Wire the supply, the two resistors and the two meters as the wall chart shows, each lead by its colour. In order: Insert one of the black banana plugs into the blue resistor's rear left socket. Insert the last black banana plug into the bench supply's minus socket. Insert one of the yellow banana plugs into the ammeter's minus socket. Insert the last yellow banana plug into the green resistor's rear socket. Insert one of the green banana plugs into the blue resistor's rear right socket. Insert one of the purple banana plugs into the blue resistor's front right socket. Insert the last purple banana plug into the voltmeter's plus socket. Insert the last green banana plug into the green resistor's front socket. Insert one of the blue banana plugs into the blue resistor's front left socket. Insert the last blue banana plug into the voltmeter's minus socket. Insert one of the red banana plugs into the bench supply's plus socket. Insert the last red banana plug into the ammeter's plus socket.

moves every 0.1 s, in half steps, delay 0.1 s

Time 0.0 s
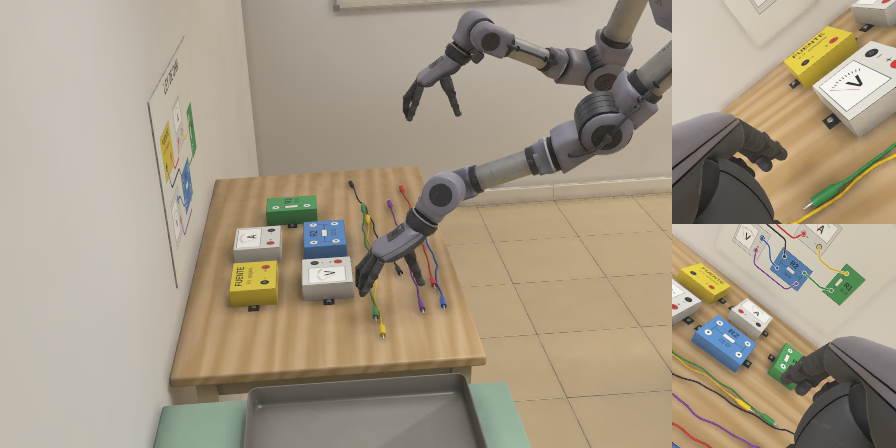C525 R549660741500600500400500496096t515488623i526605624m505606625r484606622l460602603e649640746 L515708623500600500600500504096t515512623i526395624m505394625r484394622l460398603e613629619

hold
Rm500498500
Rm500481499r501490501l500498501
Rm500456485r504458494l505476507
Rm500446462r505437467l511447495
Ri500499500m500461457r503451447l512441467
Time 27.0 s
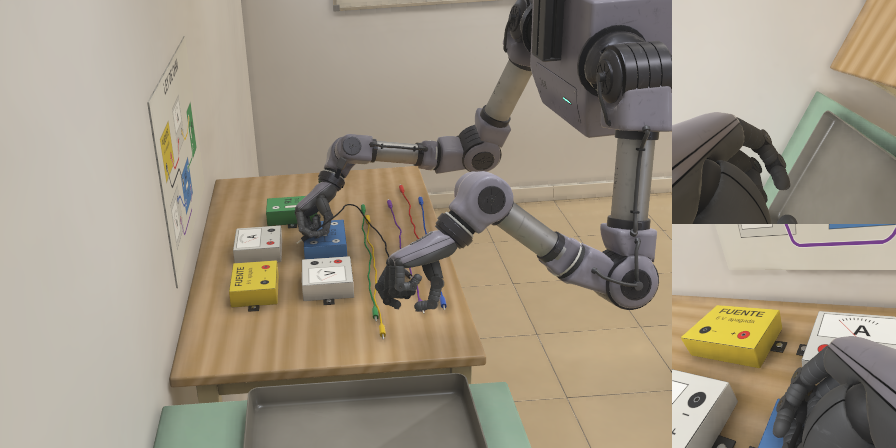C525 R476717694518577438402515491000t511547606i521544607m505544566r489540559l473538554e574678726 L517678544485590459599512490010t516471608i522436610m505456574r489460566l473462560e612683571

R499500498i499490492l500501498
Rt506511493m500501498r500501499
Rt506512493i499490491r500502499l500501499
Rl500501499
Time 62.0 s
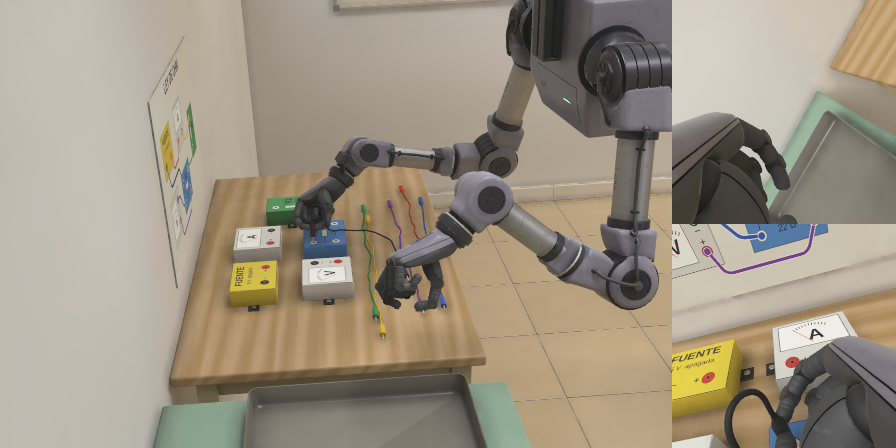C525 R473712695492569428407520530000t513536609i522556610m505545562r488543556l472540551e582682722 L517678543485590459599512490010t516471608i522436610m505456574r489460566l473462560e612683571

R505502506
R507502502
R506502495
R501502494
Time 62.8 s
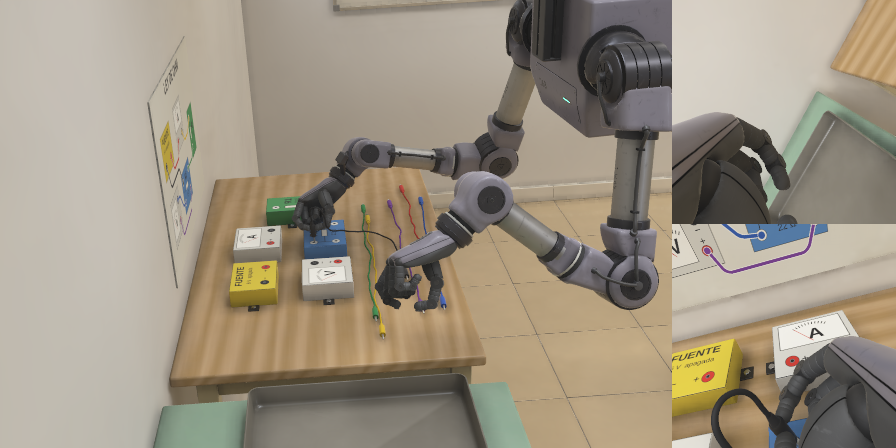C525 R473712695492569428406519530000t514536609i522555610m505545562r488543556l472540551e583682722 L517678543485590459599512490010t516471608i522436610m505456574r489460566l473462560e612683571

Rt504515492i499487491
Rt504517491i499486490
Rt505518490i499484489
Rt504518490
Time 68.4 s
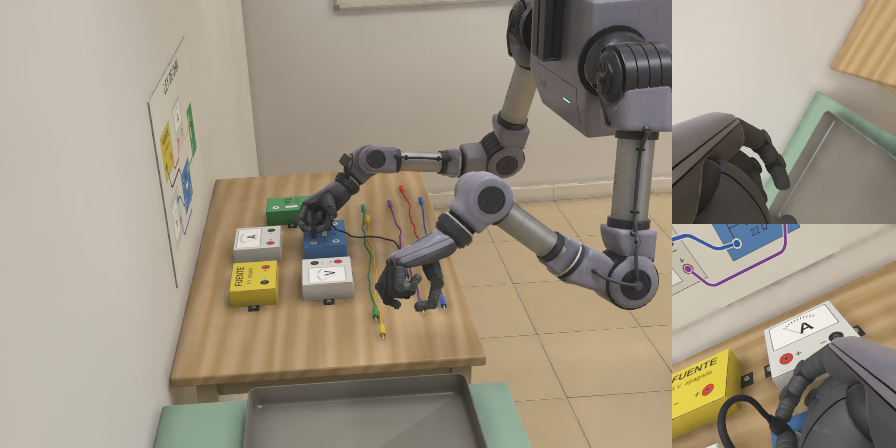C525 R474713695485559421409523535000t513536609i522556611m505545562r488543556l472540551e586682724 L517678544485590459599512490010t516471608i522436610m505456574r489460566l473462560e612683571

R500504500529480498500t505520488i498481486
R503512500519488498500t506524486i498478483
R503518500t507526483i498476480
R506520501t508529480i498473477
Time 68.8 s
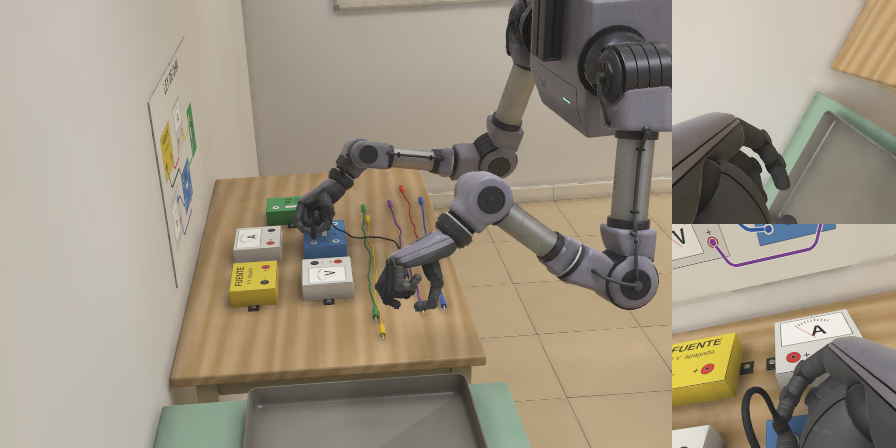C525 R474714695495572431405518527000t512537608i522556611m505545563r488543556l472540551e582682721 L517677543485590459599512490010t516471608i522436610m505456574r489460566l473462560e612683571

R504518502t510531477i498472473
R506522501t511531477i498471472
R507524502t511531477
R508526501
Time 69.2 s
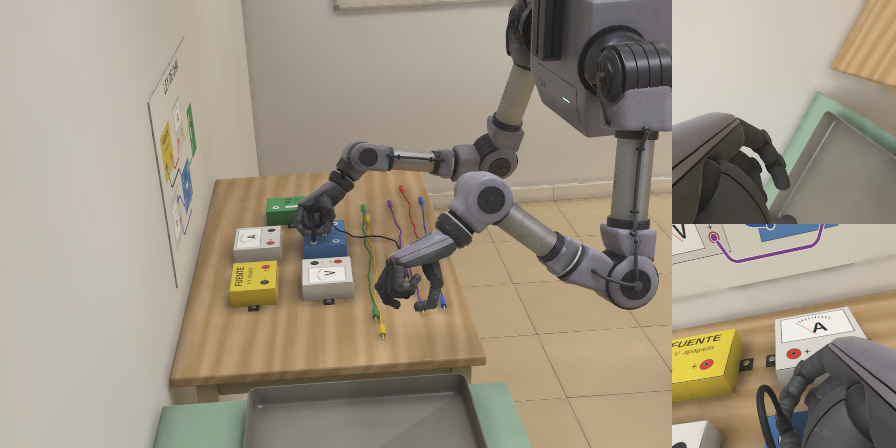C525 R474715694494573431405518526000t511538607i522556610m505545563r488543556l472540551e582682721 L517678543485590459599512490010t516471608i522436610m505456574r489460566l473462560e612683571

R507522502
R508522504
hold
hold
R504510505t511530479i498470473
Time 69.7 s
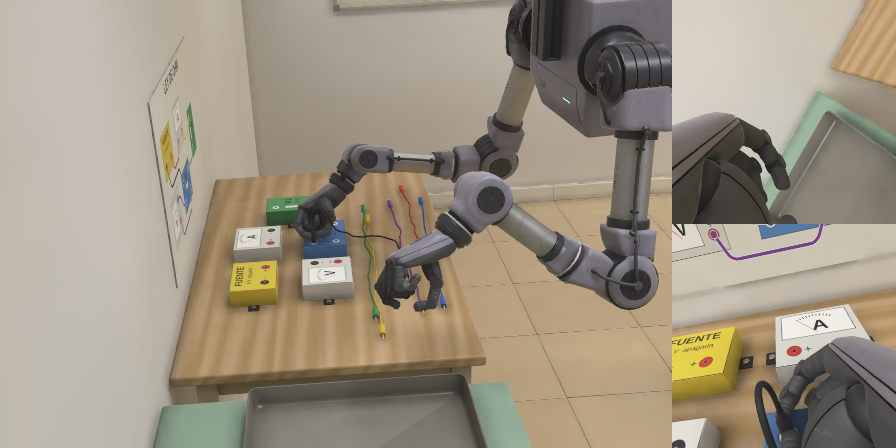C525 R474717694494573431405517526000t511539607i522556610m505545563r488543556l472540551e583682720 L517677543485590459599512490010t516471608i522436610m505456574r489460566l473462560e612683571

R500500507t508522486i498477481m500499502r500499502l500499502
R499498508t506505497i500493493m500498507r500497506l500499504
R500494510t505492501i501506499m500499507r500499507l501498507
R501484522t505489501i501509499m500500506r500499506
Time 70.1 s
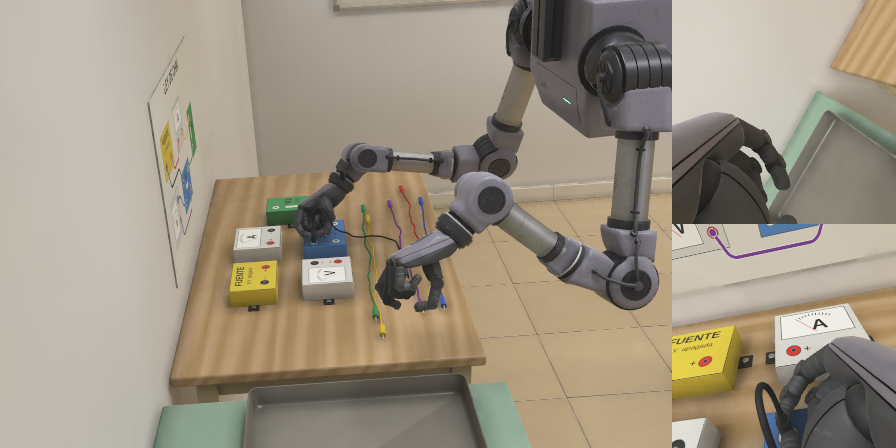C525 R474716694495573432405519526000t511538607i522556610m505544566r488542558l472539553e582682721 L517678543485590459599512490010t516471608i522436610m505456574r489460566l473462560e612683571

R502468532501500502500t504489501i501509500m500500505r500499505l500499504
R502454532511496504500t501495500i501504500m500500504
R502440529525492509500t500499500
R511432527537490512500t499501500i500499500
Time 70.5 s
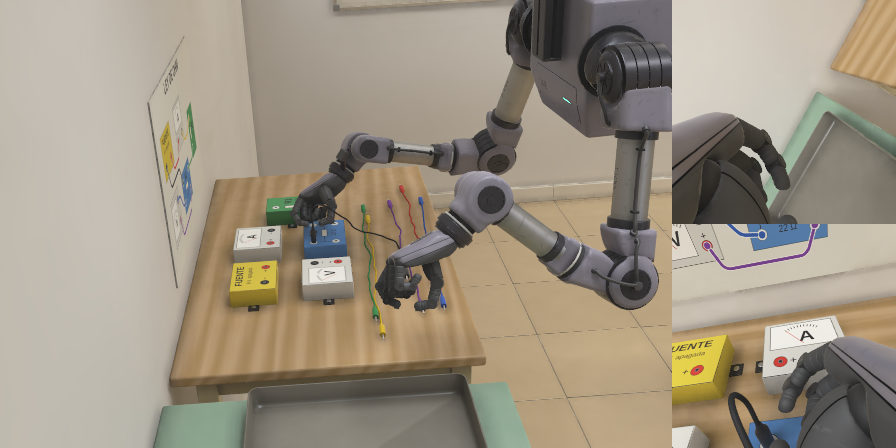C525 R474711700495575434405516526012t516528608i523566609m505543573r489540566l473538559e582680726 L517678544485590459599512490010t516471608i522436610m505456574r489460566l473462560e612683571

R522432526543488513500
R531436524545488513500
R536440523545488513500
R538438524547486515500
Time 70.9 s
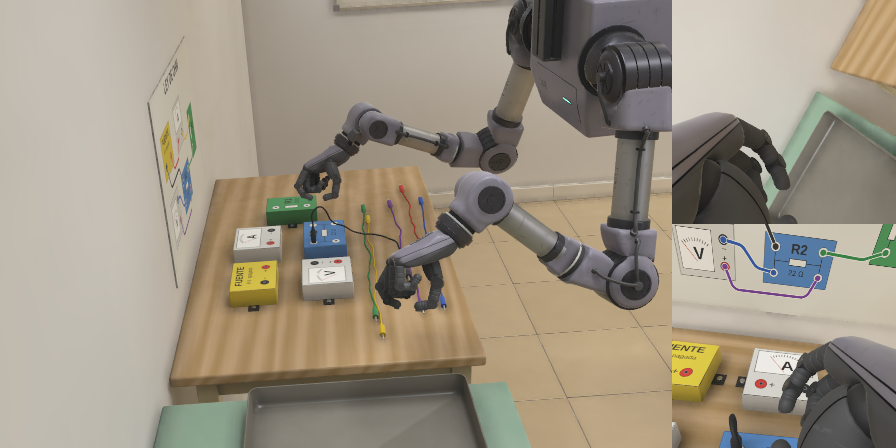C525 R478697707491591459402500521011t516528608i523565609m505544574r489540566l473538559e584680728 L517678544485590459599512490010t516471608i522436610m505456574r489460566l473462560e612683571

R538438524547486515500
R537442522545488513500
R535448519541490511500
R527458515532492508500
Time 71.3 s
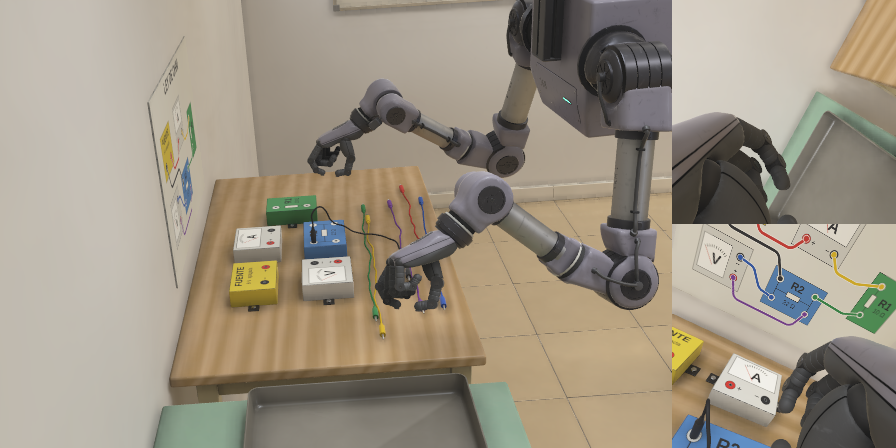C525 R486684713483598490402484509011t515528608i523565609m505544574r489540566l473538559e588682724 L517678544485590459599512490010t516471608i522436610m505456574r489460566l473462560e612683571

R520468513521494504500
R510482507511496501500
hold
R500502500
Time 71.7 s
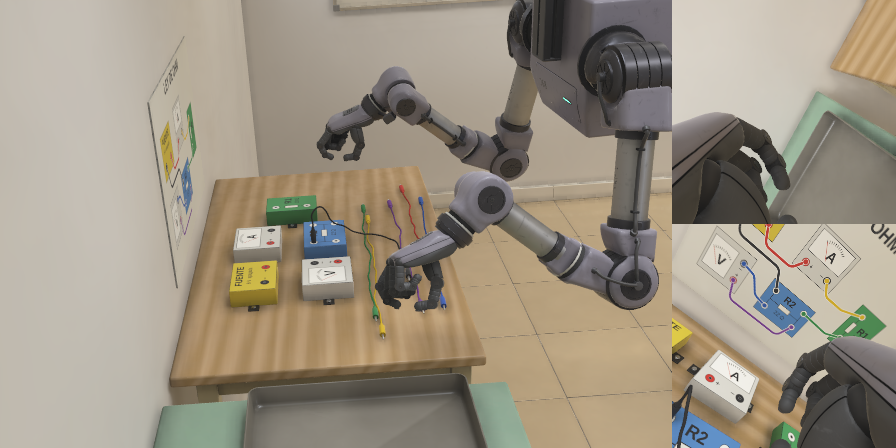C525 R490677717479598506402479502011t515528608i523565609m505544574r489540566l473538559e589683722 L517678544485590459599512490010t516471608i522436610m505456574r489460566l473462560e612683571

R500502500
hold
hold
B498500496
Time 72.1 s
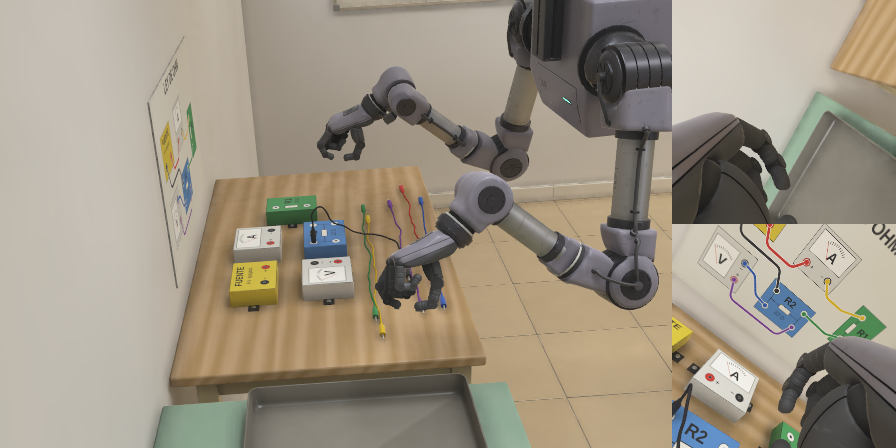C525 R490677717479598506402479501011t515528608i523565609m505544574r489540566l473538559e589683722 L517678544485590459599512490010t516471608i522436610m505456574r489460566l473462560e612683571

B494500483
B488500465
B483499449
B479499439
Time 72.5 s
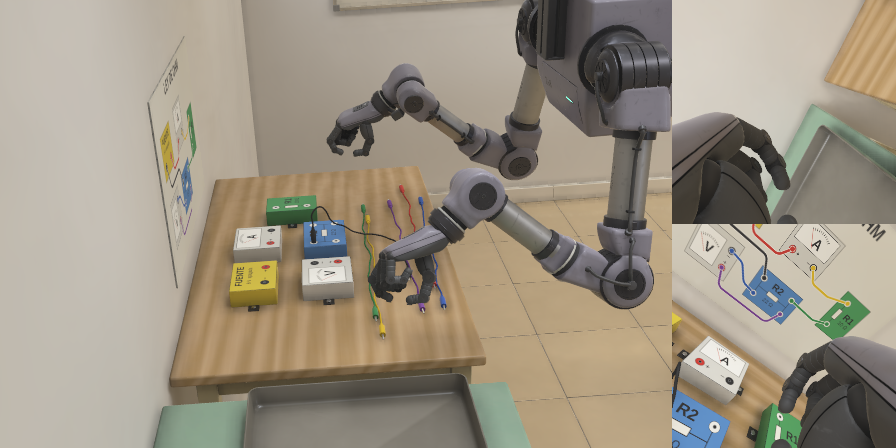C525 R498677726479598507403479508011t515528608i523565609m505544574r489540566l473538559e595683723 L514677551482590460598512483010t516471608i522436610m505456574r489460566l473462560e611683571

B478500434
B478500436
B481500445
B486500459
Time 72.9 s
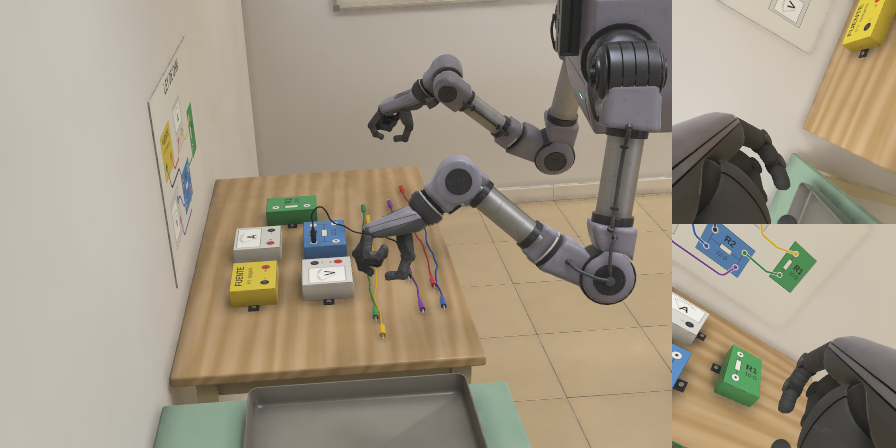C525 R524677748481598511406479526011t515528608i523565609m505544574r489540566l473538559e618683728 L506678574475590464593511465010t516471608i522436610m505456574r489460566l473462560e605683576

B492500475
B497499488
B495498485
R498500501500500500500 B490496469
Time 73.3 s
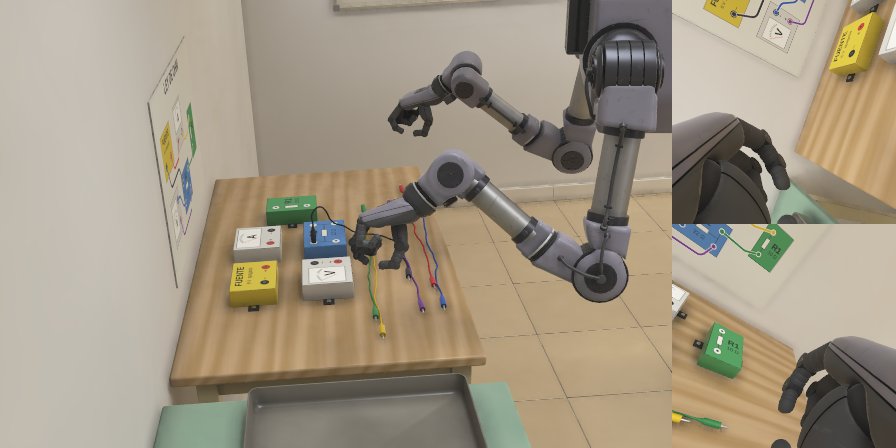C525 R534677755482598512408479533011t516528608i523565609m505544574r489540566l473538559e629683728 L504678582473590466590512459010t516471608i522436610m505456574r489460566l473462560e603683578

B483494451
R504500502 B479492440
B478492436
B478493435
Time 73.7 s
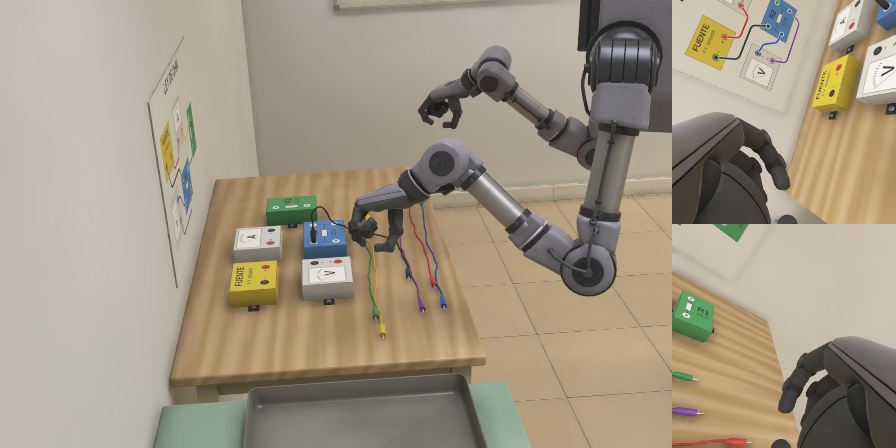C525 R558677770484598514414479546011t516528608i523565609m505544574r489540566l473538559e645683730 L504678603468590470583512446010t516471608i522436610m505456574r489460566l473462560e601683583

B481494444
B486495459
B492497477
B497498489
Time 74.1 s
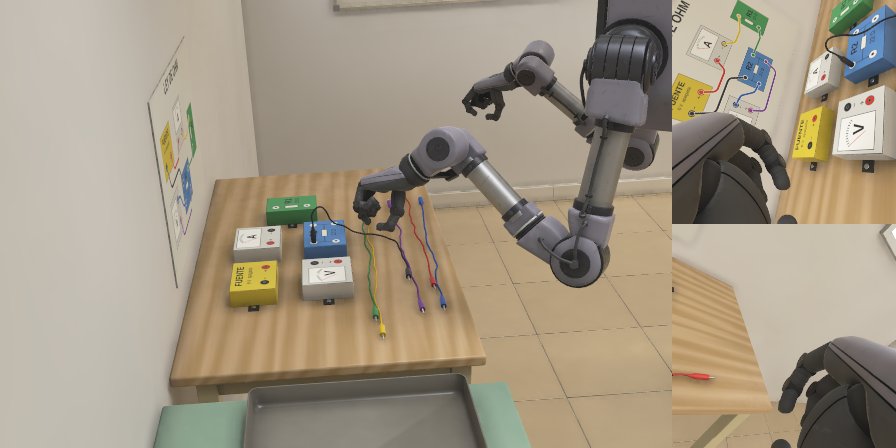C525 R585677781486598517422479558011t515528608i523565609m505544574r489540566l473538559e667683728 L506678625464590475574511434010t516471608i522436610m505456574r489460566l473462560e599683591

B496497485
B492493469
B487489451
B484487439
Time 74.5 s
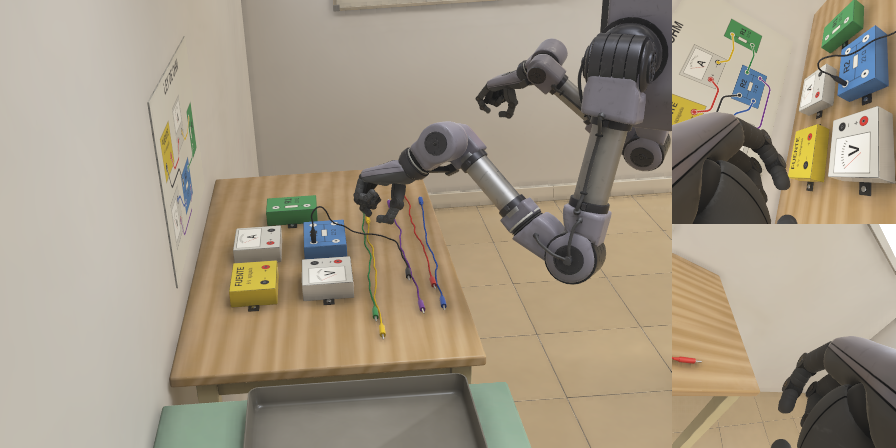C525 R597677785487598518426479563011t516528608i523565609m505544574r489540566l473538559e674683727 L507677634462590478570512429010t516471608i522436610m505456574r489460566l473462560e598683594

B482486434
B483487436
B485488443
B488491456
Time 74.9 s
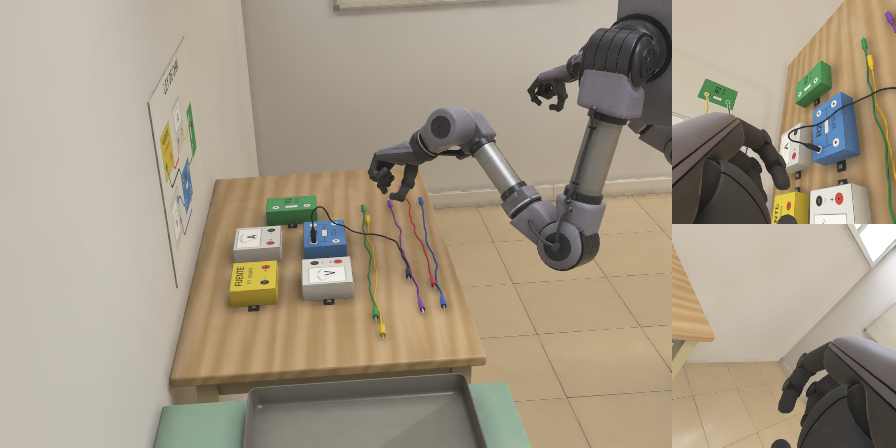C525 R633677794491598520439479576011t515528608i523565609m505544574r489540566l473538559e697683722 L516678663459590485555511417010t516471608i522436610m505456574r489460566l473462560e597683606

B493494472
hold
hold
hold
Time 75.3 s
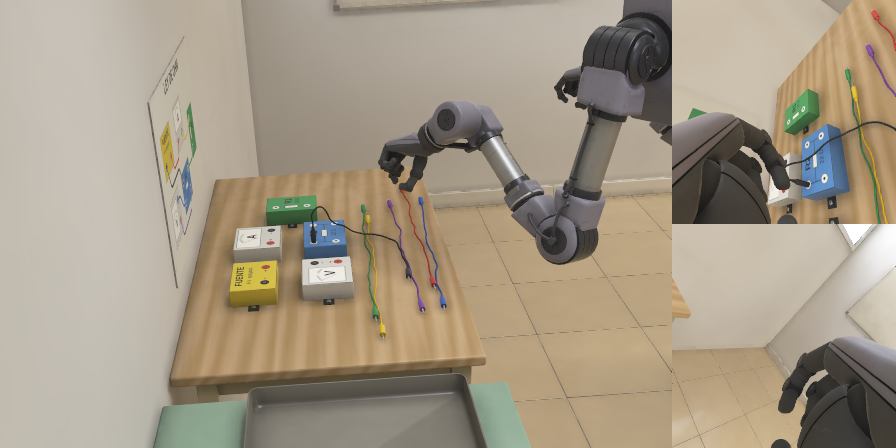C525 R646677796492598520444479580011t516528608i523565609m505544574r489540566l473538559e708683719 L521678673458590488549512414010t516471608i522436610m505456574r489460566l473462560e598683612

hold
hold
hold
hold
L502514499500490500500
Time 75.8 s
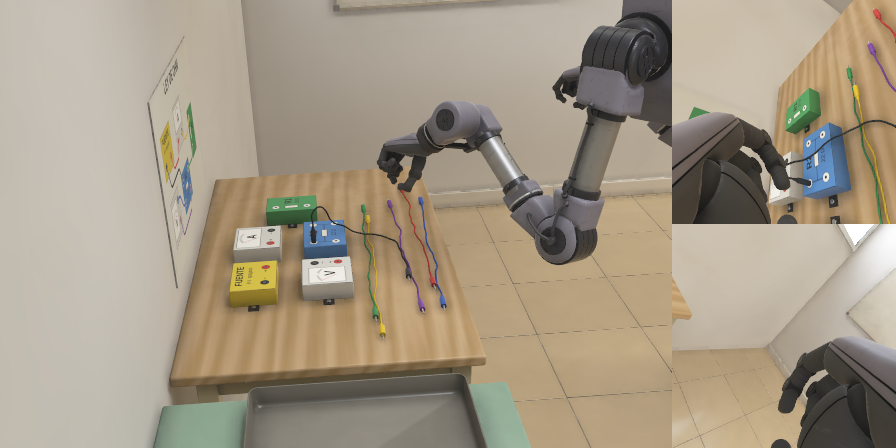C525 R645677796492598520444479580011t516528608i523565609m505544574r489540566l473538559e707683719 L520678673458590488549512414010t516471608i522436610m505456574r489460566l473462560e598683612

L503530500498478501500
L506542501497464502500
L507544500495454504500
L506546498495450504500
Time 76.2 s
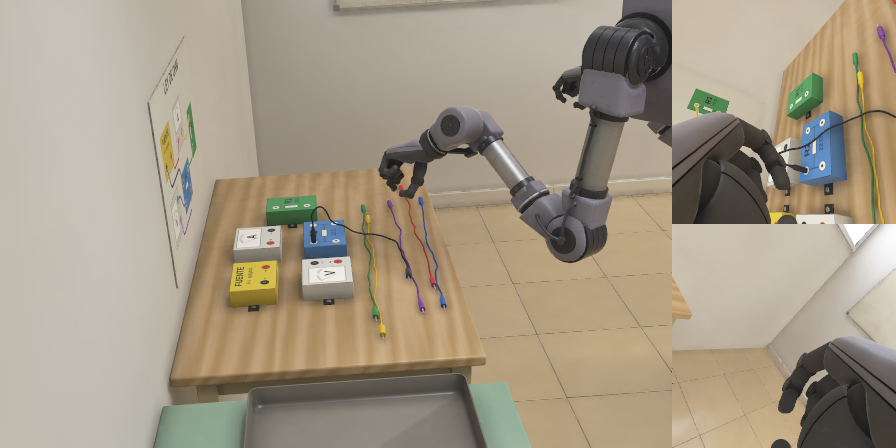C525 R645677796492598520444479580011t516528608i523565609m505544574r489540566l473538559e707683719 L521683673460590482561511422010t516471608i522436610m505456574r489460566l473462560e606685620

L506548498496448505500
L506550498495446506500
L507550500494446505500
L507546502495448504500
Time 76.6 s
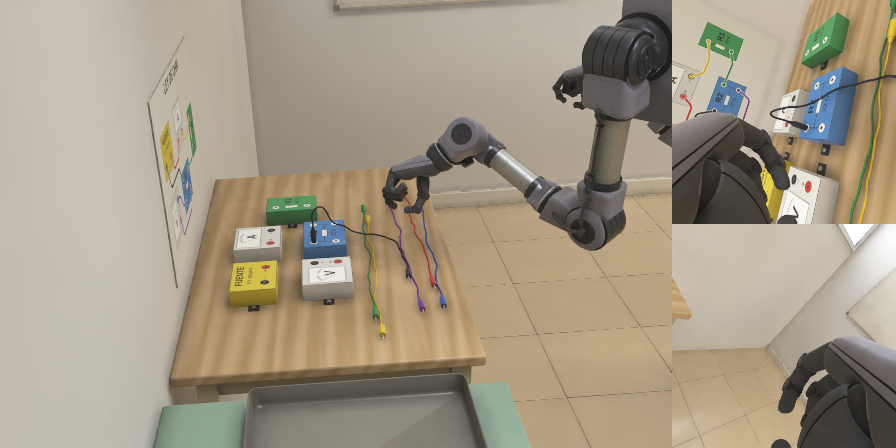C525 R645677796492598520444479580011t516528608i523565609m505544574r489540566l473538559e707683719 L522693671468588465586512450010t516471608i522436610m505456574r489460566l473462560e618685633

L506548501495446504500
L507548500495446506500
L506548498496448505500
L504546499495450504500
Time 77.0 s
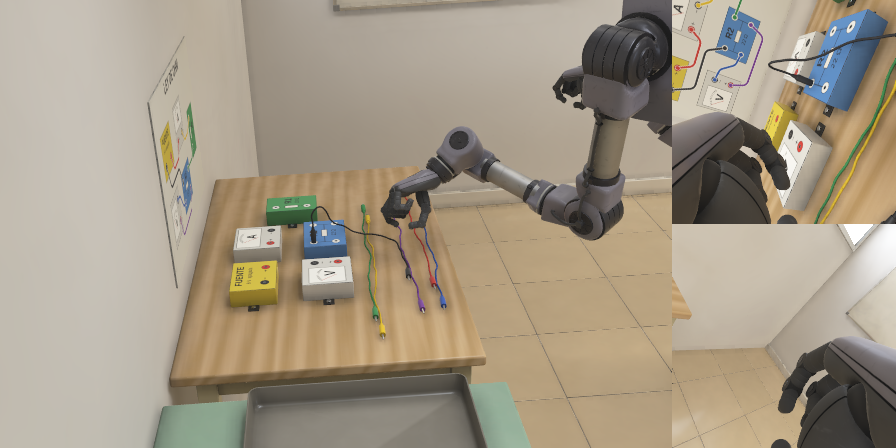C525 R645677796492598520444479580011t516528608i523565609m505544574r489540566l473538559e707683719 L524703671481586452598514486010t516471608i522436610m505456574r489460566l473462560e618683641

L503544498495452504500
L504536499497464502500
L504528499498476501500
L503516500500488500500
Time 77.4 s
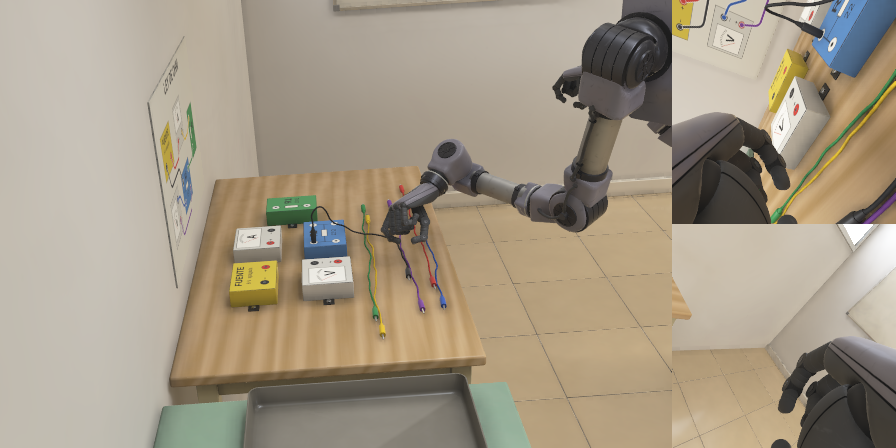C525 R645677796492598520444479580011t516528608i523565609m505544574r489540566l473538559e707683719 L526712670496584445597516519010t516471608i522436610m505456574r489460566l473462560e612681647

L500506500
hold
hold
L500510497493502500500
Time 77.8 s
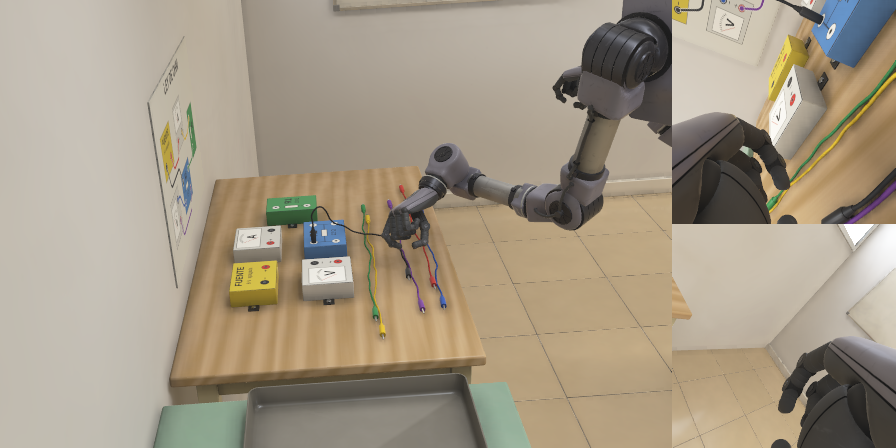C525 R645677796492598520444479580011t516528608i523565609m505544574r489540566l473538559e707683719 L526714670499584445596517524010t516471608i522436610m505456574r489460566l473462560e610681648

L501522494484502499500
L504534492474502500500
L504540492470504500500
L501540494472504499500
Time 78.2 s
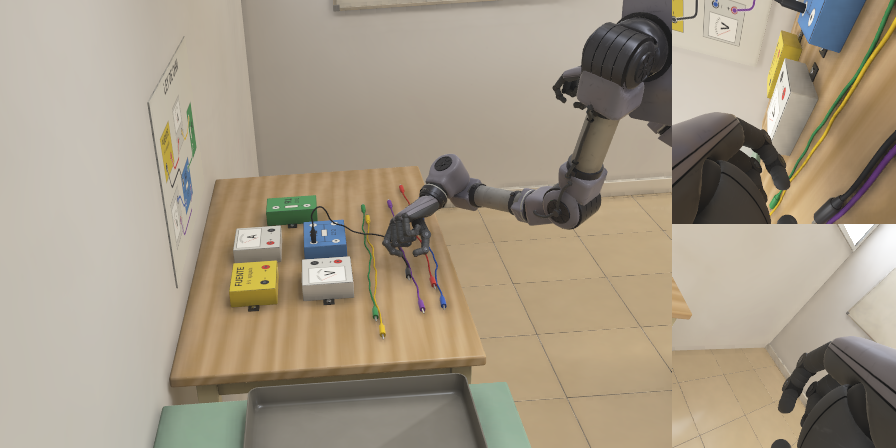C525 R645677796492598520444479580011t516528608i523565609m505544574r489540566l473538559e707683719 L527719669498575434596520520010t516471608i522436610m505456574r489460566l473462560e610681649

L500538497474504500500
L500528500483504501500
L500522500490502500500t500499500i500502500
L500518500t500495500i500505500
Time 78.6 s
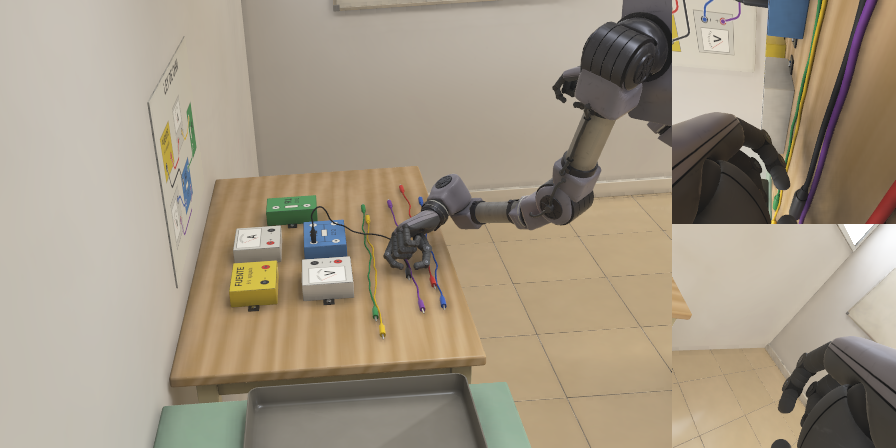C525 R645677796492598520444479580011t516528608i523565609m505544574r489540566l473538559e707683719 L527726668497564423597522514010t516471608i522436610m505456574r489460566l473462560e606679651

L500516500
L500510500i500505500
L500506497t500498500i499505500
L502506499t501498500i500505500
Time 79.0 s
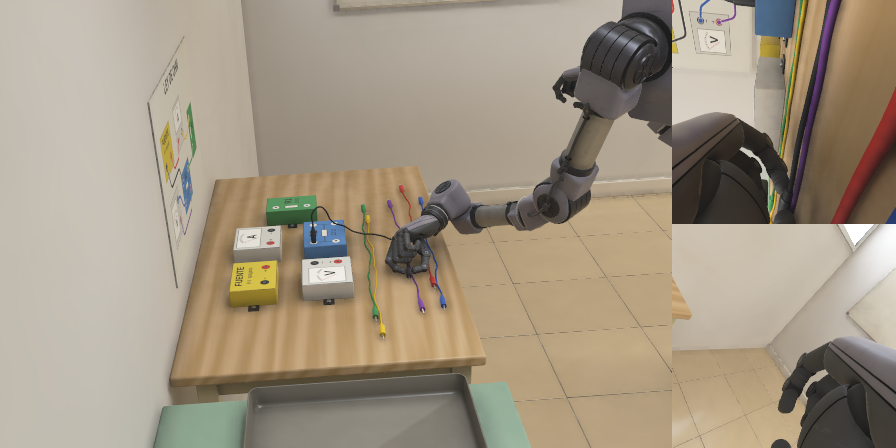C525 R645677796492598520444479580011t516528608i523565609m505544574r489540566l473538559e707683719 L527728668496563422596522514003t515467608i522441610m505456574r489460566l473462560e605679652

L503506500t501497500i500503500
Lt500496500i500500499
Lt500495500
Lt501498498i500504498l500500499
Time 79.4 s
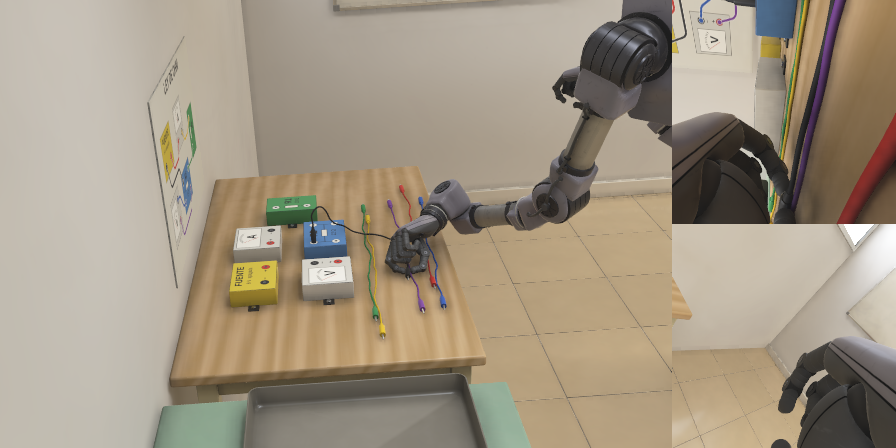C525 R645677796492598520444479580011t516528608i523565609m505544574r489540566l473538559e707683719 L526728668496563422596523514001t515465609i522442609m505456574r489460566l473462560e605679652

Lt501496496i499508497m500500497r500500497l500500497
L503504500t502492495i499511495
L506496501t503486493i499515492m500500497r500500497l500500497
L506486501t503485493i499515491m500500497r500500497l500500498
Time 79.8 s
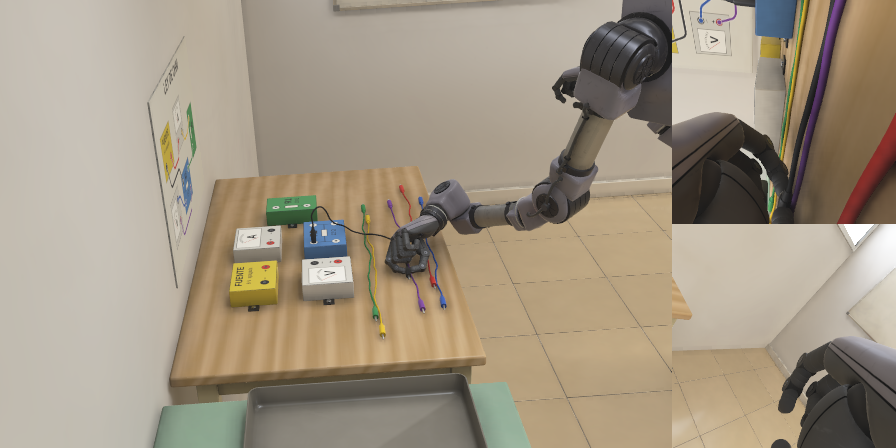C525 R645677796492598520444479580011t516528608i523565609m505544574r489540566l473538559e707683719 L526728668496563423596523514000t515464608i522444609m505456572r489460563l473462557e605679652

L500476500t503486493i499514491m500500497r500500497l500500498
L494470499t502491496i499509495m500500497r500500497l500500498
L490472500t502493497i500508496m500500497r500499497l500500498
L489478499m500500497l500499498
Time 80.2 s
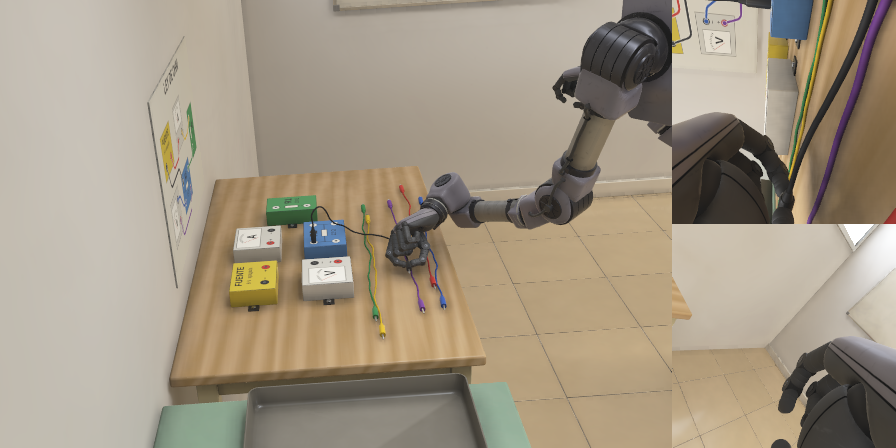C525 R645677796492598520444479580011t516528608i523565609m505544574r489540566l473538559e707683719 L526723668497563423597522514000t515464608i522444610m505456568r489460560l473462554e606679651

L492486499m500500497r500499498l500499498
Lm500500497r500499498l500499498
hold
hold
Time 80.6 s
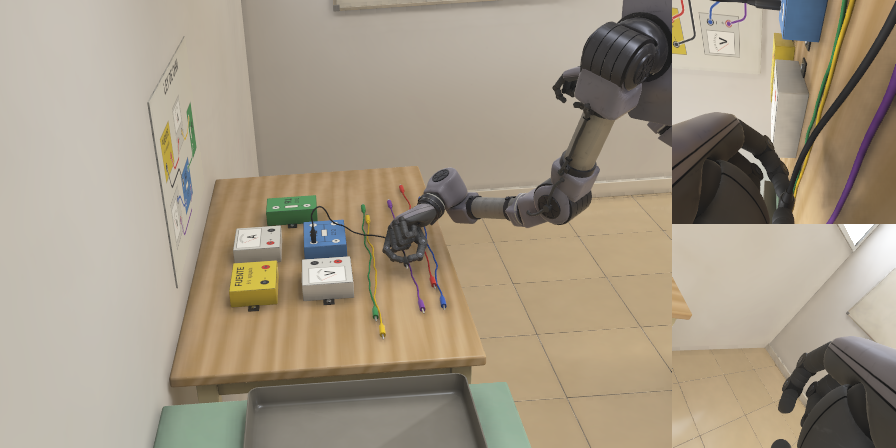C525 R645677796492598520444479580011t516528608i523565609m505544574r489540566l473538559e707683719 L525721668497563422597522514000t515464608i522444610m505456564r488458557l473461552e605679651

L487482503503500500500m500499499r500499499l500499499
L469464506508500501500
L441450515524498502500
L420444524538496504500
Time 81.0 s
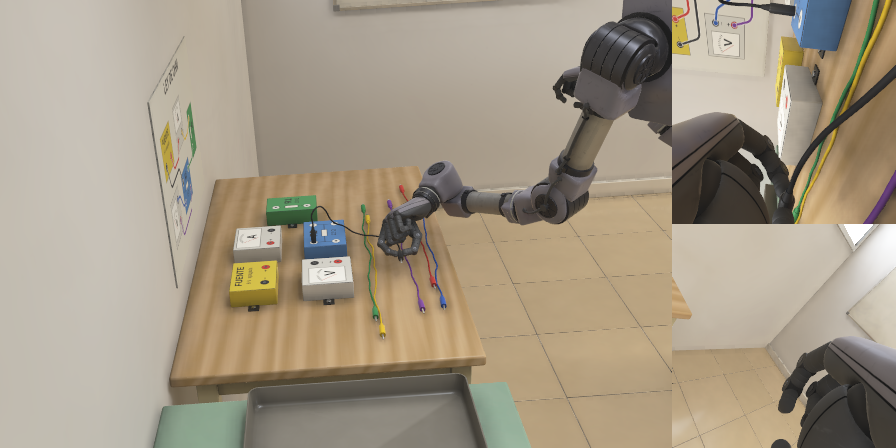C525 R645677796492598520444479580011t516528608i523565609m505544574r489540566l473538559e707683719 L521716669497567426596522515000t515465608i522444610m505455563r488457556l472460551e604679651

L405436530546496505500
L397436534550496507500
L391448526552496505500t502491496i499509495
L384464513552496505500t502490495i499510494
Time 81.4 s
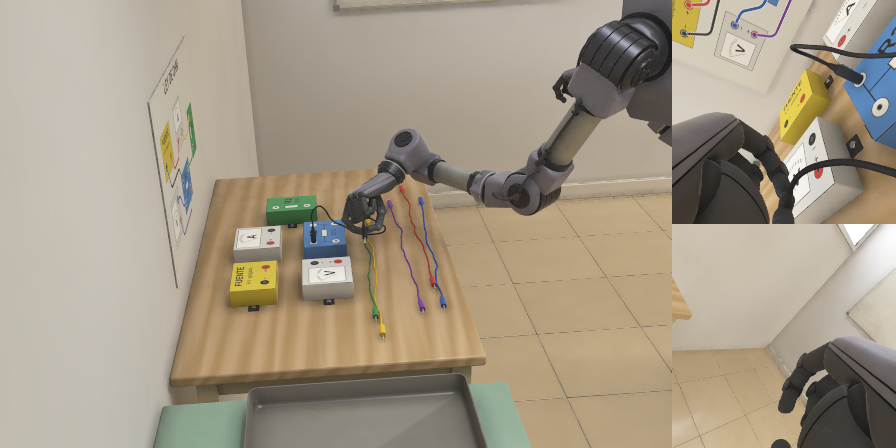C525 R645677796492598520444479580011t516528608i523565609m505544574r489540566l473538559e707683719 L500704676496588452595518525000t515465608i522444610m505455563r488457556l472460551e590674653

L376476502552496505500t502488494i499512492
L374486494550496507500t503487493i499513491
L379492480550496507500t504485492i499515490
L381494463552496505500t504484492
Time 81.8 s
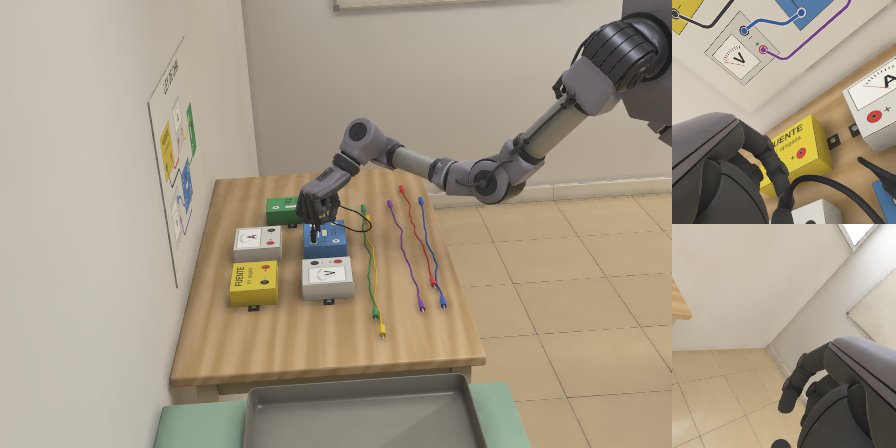C525 R645677796492598520444479580011t516528608i523565609m505544574r489540566l473538559e707683719 L474700677493599487594511534000t514464608i522444610m505455563r488457556l472460551e571666649

L392494435553496507500
L405494409553494507500
L429498388553494507500
L447502379553496507500
